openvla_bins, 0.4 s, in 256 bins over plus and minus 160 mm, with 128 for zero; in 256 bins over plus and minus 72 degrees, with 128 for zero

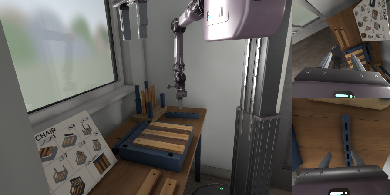R 255 63 1269, 8 96 28, 28 -29 91, 63. L -30 -159 435, 7 95 29, -59 -19 79, 63. Base. Camera 546, -7 -96 -29

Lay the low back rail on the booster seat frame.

138 142 152 128 128 128 147 128 128 128 128 128 128 147 128 128 128
